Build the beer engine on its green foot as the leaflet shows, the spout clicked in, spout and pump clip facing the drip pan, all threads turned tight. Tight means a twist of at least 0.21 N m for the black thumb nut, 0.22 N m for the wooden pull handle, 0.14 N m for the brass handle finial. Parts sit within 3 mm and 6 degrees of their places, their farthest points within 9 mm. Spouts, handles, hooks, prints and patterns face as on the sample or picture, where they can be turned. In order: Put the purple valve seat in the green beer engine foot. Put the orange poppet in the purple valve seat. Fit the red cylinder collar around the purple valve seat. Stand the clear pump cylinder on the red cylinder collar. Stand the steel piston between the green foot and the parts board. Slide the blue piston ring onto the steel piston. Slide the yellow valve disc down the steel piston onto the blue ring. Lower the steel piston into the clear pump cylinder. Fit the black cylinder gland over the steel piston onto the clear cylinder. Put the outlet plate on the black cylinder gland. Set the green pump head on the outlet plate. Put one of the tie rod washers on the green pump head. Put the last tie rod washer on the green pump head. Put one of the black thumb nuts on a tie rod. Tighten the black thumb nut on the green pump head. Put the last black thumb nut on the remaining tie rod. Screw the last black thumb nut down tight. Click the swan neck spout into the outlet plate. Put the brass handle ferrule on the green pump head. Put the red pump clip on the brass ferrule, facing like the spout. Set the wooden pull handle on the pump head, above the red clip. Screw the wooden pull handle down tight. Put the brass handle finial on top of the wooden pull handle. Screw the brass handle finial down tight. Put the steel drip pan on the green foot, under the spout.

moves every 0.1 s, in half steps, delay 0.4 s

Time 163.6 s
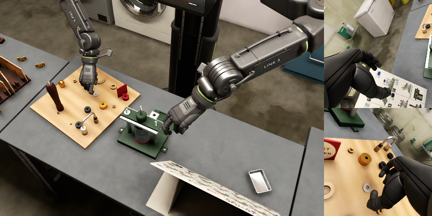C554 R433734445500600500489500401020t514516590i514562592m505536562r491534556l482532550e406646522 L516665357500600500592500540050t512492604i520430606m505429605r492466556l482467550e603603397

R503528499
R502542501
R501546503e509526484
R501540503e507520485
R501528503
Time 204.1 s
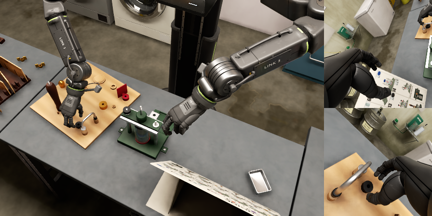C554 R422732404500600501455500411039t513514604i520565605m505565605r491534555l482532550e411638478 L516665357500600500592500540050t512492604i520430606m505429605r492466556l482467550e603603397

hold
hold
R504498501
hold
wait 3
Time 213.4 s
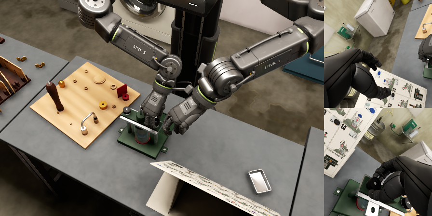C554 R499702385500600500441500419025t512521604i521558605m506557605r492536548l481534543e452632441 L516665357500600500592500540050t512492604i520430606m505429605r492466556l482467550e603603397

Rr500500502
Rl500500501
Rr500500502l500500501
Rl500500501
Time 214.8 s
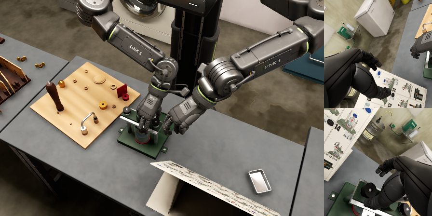C554 R496702381500600500441500419060t512503604i520575605m506576605r492534556l482533550e452630440 L516665357500600500592500540050t512492604i520430606m505429605r492466556l482467550e603603397

R455500515t497508501e468480507
R468500534t491507500e472466504
R487500546t489502500e478464503
R511500545t489497499e499476496
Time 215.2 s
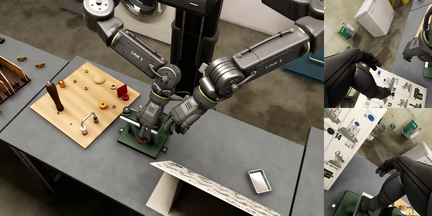C554 R496702374500600501441501419065t516498604i520575605m506576605r492534556l482533550e454635441 L517665357500600500592500540050t512492604i520430606m505429605r492466556l482467550e603603397

R531500535t493493499e515492492
R542500513500500500500t497490499e526512491
R540498492t501491500e529530495
R526498472t505493500e528540496
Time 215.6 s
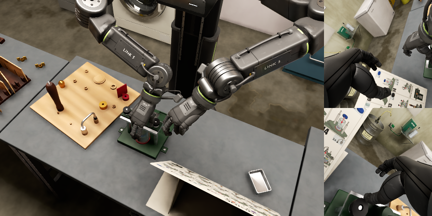C554 R490702377500600500441500420051t515512605i520575605m506576605r492534556l482533550e449631441 L516665357500600500592500540050t512492604i520430606m505429605r492466556l482467550e603603397

R508498463t508497501e523540499
R486498464t510501501e510534503
R467500473t508505501
R454500492t504508501e477500507
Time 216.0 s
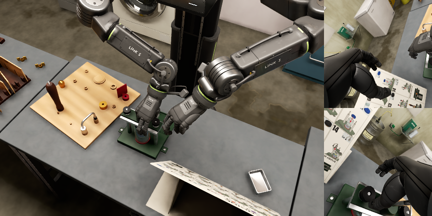C554 R496702380500600500441500419060t503503603i520575605m506576605r492534556l482533550e452631441 L516665357500600500592500540050t512492604i520430606m505429605r492466556l482467550e603603397

R453500515t499509501e466480508
R468498534t494509501e469468505
R483500547t492506500e476464503
R508500547t490498500e497466495
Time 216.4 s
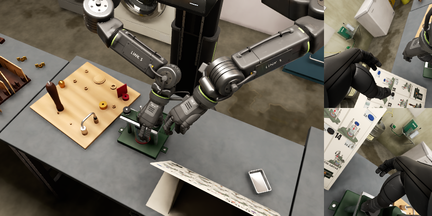C554 R496702374500600501441501419067t516496604i520575605m506576605r492534556l482533550e454637441 L517665357500600500592500540050t512492604i520430606m505429605r492466556l482467550e603603397

R528502536t487490500
R543502516t487485500e528506490
R545502496t493480500e534528492
R533500475t501481499e533538494
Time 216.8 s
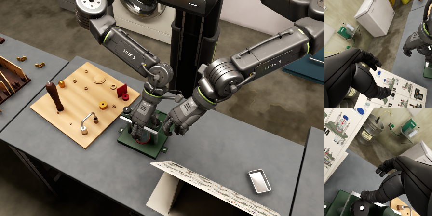C554 R491702378501600500440500420047t522516604i520575605m506576605r492534556l482533550e448630442 L516666357500600500592500540050t512492604i520430606m505429605r492466556l482467550e603603397

R514498463t508487500e526538498
R487498462t511495501e510534503
R467500473t511501501
R454500494t508506501e477500507
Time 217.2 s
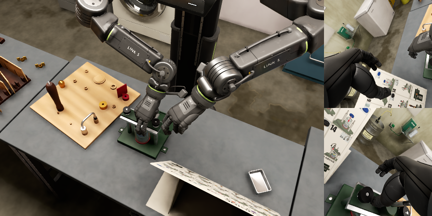C554 R496702380500600500441500419060t500503603i520575605m506576605r492534556l482533550e453633441 L516665357500600500592500540050t512492604i520430606m505429605r492466556l482467550e603603397

R453500515t502509501e466480508
R466500533t495510501e469468505
R482500545t488510501e476464503
R502500545t485507501e495464496
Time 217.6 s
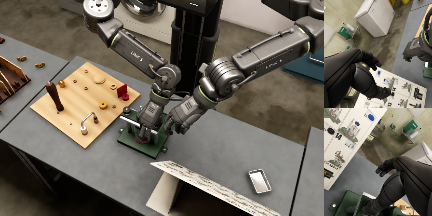C554 R497702374500600501441501419072t514491603i520575605m506576605r492534556l482533550e454637441 L517665357500600500592500540050t512492604i520430606m505429605r492466556l482467550e603603397

R515502538t477503501e511468491
R514502530t473498501e518478489
Rt471492501e510490495
Rt471492500
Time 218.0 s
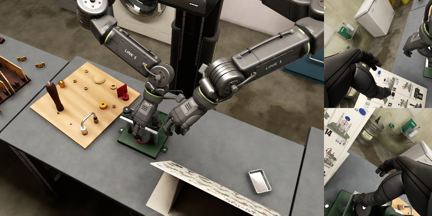C554 R493702377501600500440500420058t535505602i520575605m506576605r492534556l482533550e449631441 L517666356500600500592500540050t512492604i520430606m505429605r492466556l482467550e603603397

Rt476500499
Rt486501498
Rt504500501
Rt511500502
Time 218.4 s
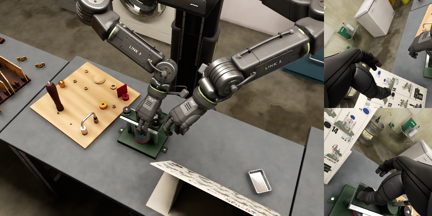C554 R495702381501600500440500420061t517502604i520575605m506576605r492534556l482533550e451628440 L517665357500600500592500540050t512492604i520430606m505429605r492466556l482467550e603603397

Rt512501502
R503498505t506501501
R503498503t503501500
Rt503501500
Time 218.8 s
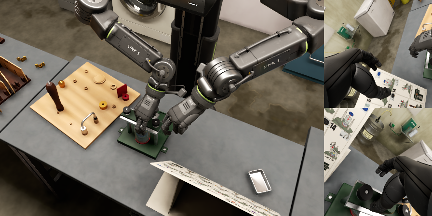C554 R494702381500600500440500420060t501502603i520575605m506576605r492534556l482533550e451628441 L516665357500600500592500540050t512492604i520430606m505429605r492466556l482467550e603603397

hold
Rt504501501
hold
hold
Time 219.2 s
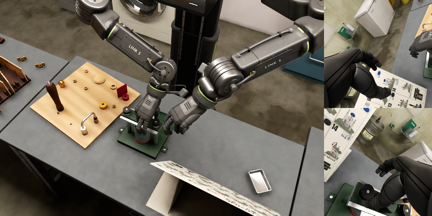C554 R495702382500600500441500419060t511503604i520575605m506576605r492534556l482533550e451628440 L516665357500600500592500540050t512492604i520430606m505429605r492466556l482467550e603603397

Rt505501500
hold
R503498499t505501500
R516498490e516518497
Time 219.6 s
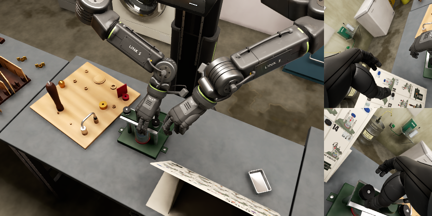C554 R495702381500600500441500419060t511503605i520575605m506576605r492534556l482533550e451628440 L516665357500600500592500540050t512492604i520430606m505429605r492466556l482467550e603603397

R523498480t505502500e525532495
R519498468e527538496
R502498461t505504500e519538500
R481500467t501504500e499536508
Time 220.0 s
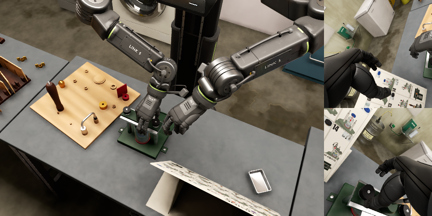C554 R495702381500600500441500419061t512502604i520575605m506576605r492534556l482533550e451628440 L516665357500600500592500540050t512492604i520430606m505429605r492466556l482467550e603603397

R466500481t498502500e487520508
R457500503t496499500e475494507
R462498521e468478507
R475498538t491499500e471470505
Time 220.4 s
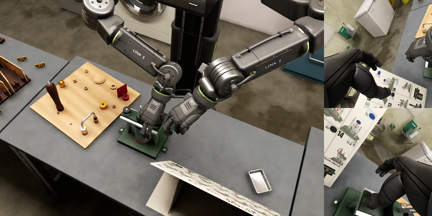C554 R498702375500600500441500419060t517503604i520575605m506576605r492534556l482533550e455635440 L517665357500600500592500540050t512492604i520430606m505429605r492466556l482467550e603603397

R492500546t488495500e480478504
R515500545t488491500
R533502534t491486499
R544500512t497485499
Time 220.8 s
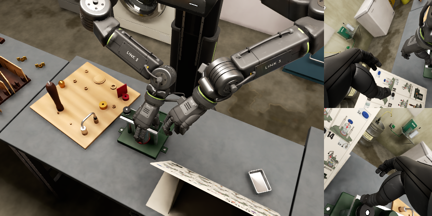C554 R492702375500600500440500420054t521509604i520575605m506576605r492534556l482533550e450632441 L517665357500600500592500540050t512492604i520430606m505429605r492466556l482467550e603603397

R542500488t502488499e540520487
R525500468t505494500e533530494
R503500463t506501500e521532498
R479498468t504505501e506522502
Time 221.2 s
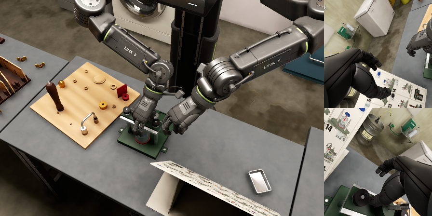C554 R493702380500600500441500420055t506508605i520575605m506576605r492534556l482533550e449631441 L516665357500600500592500540050t512492604i520430606m505429605r492466556l482467550e603603397

R464498482t503507501e491506503
R458498501t501508501e475488507
R460498519t497509501e472474504
R471500537t492509500e472464504
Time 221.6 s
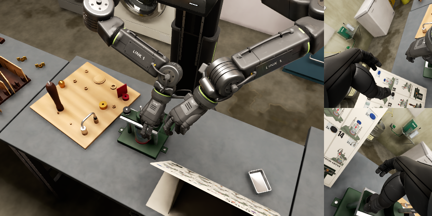C554 R498702376500600501441500420066t510496604i520575605m506576605r492534556l482533550e455635440 L517665357500600500592500540050t512492604i520430606m505429605r492466556l482467550e603603397

R487500546t490505500e484460499
R511500545t487498500e502468494
R528500538t485490500e513482494
R529502526t488484500
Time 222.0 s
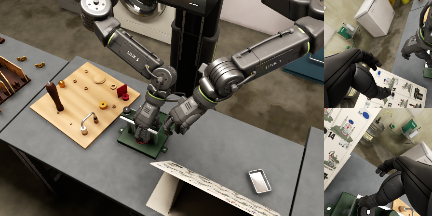C554 R493702374501600500440500420061t524502604i520575605m506576605r492534556l482533550e452634441 L517665357500600500592500540050t512492604i520430606m505429605r492466556l482467550e603603397

Rt495480500
Rt501483499
Rt504492500
Rt506501501
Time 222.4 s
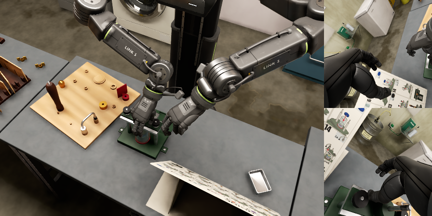C554 R492702380500600500440500420044t510519604i520575605m506576605r492534556l482533550e450628441 L515665357500600500592500540050t512492604i520430606m505429605r492466556l482467550e603603397

Rt506504501
hold
R499498504t502502500
R497498503t501502500
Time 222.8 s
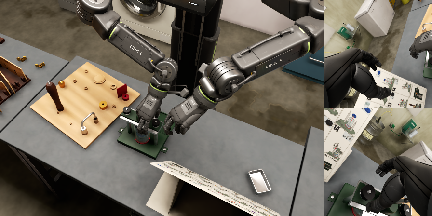C554 R496702381500600500441500419065t506498603i520575605m506576605r492534556l482533550e451628440 L517665357500600500592500540050t512492604i520430606m505429605r492466556l482467550e603603397

R495498503t502502500
hold
hold
Rt501503500
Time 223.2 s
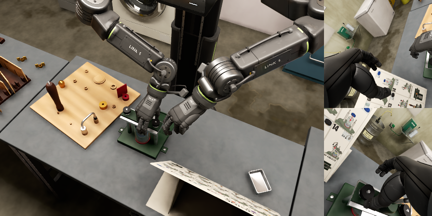C554 R495702382500600500441500420061t512502604i520575605m506576605r492534556l482533550e451628440 L516665357500600500592500540050t512492604i520430606m505429605r492466556l482467550e603603397

hold
hold
R513498494t501504501e514514496
R523498482e525528493
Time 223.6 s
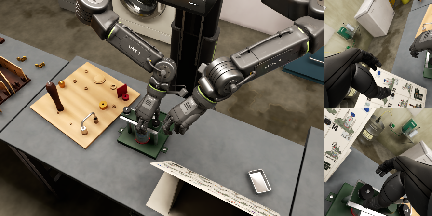C554 R495702382500600500441500419061t513502604i520575605m506576605r492534556l482533550e451628441 L516665357500600500592500540050t512492604i520430606m505429605r492466556l482467550e603603397

R520498469e527538496
R508498461e521540500
R484500464t504508501e504536506
R467500473
R456500494t500510500e477500507
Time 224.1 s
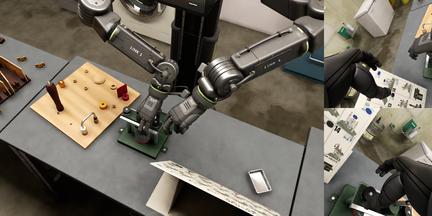C554 R497702380500600500441500419063t510500604i520575605m506576605r492534556l482533550e452630440 L516665357500600500592500540050t512492604i520430606m505429605r492466556l482467550e603603397

R455500515t497508500e468480507
R470498535t494505500e468468507
R490498545t493500500e480466502
R514498542t496496500e502464494
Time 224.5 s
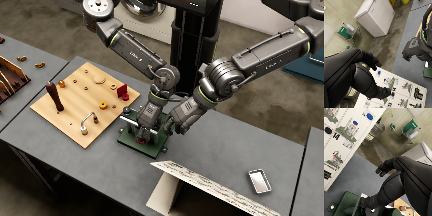C554 R495702374500600500441500420061t518502605i520575605m506576605r492534556l482533550e454635441 L517665357500600500592500540050t512492604i520430606m505429605r492466556l482467550e603603397

R531498533t498493500e521470488
R540494525t500490500e522490490
R539488521t502490499e516508495
R534478511t505491499e511518497
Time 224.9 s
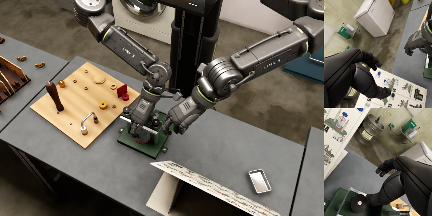C554 R491702379500600500441500420052t512511605i520575605m506576605r492534556l482533550e449631442 L516665357500600500592500540050t512492604i520430606m505429605r492466556l482467550e603603397

R523470501t503497500
R515476500500494500500t501501500
R506486506500488500500e498486499
R502498513500478500500t500502500e491476501
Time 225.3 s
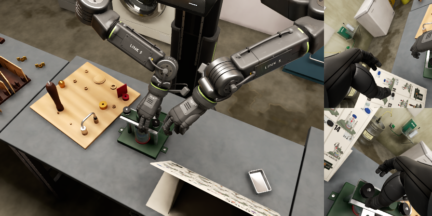C554 R497701383500600500441500419060t511503604i520575605m506576605r492534556l482533550e451628440 L516665357500600500592500540050t512492604i520430606m505429605r492466556l482467550e603603397

R501504517500470500500e484474503
R500510515500464500500e479482506
R500514513500462500500t500504500i500496500m500497500
R499516508500462500500t500510500i500490500m500492500
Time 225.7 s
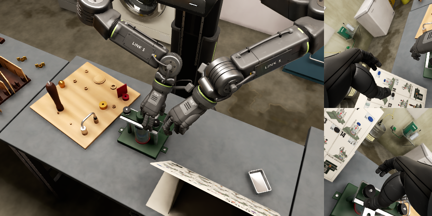C554 R499698383500600500444500417060t512503604i520575605m506576605r492534556l482533550e452628440 L516665357500600500592500540050t512492604i520430606m505429605r492466556l482467550e603603397

R498518506500464500500t500508500i500496500m500491500
R499516504500470500500t500508500i500496500m500496499r500500499l500500499
R499512504500472500500t500501500i500498500m500498500r500499500
R499506502501444498500t500501500m500498500e465508518
